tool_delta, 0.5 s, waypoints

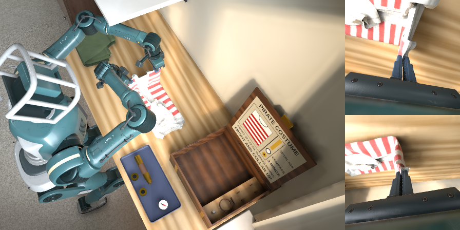R -140 1144 731, 41 85 32, -63 2 77, 3. L -20 1147 805, 8 100 5, -50 0 86, 5. Base. Camera 1284, 5 90 44, 100 -5 0

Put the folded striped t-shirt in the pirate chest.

R491433468503496503497 L495433466500492504495
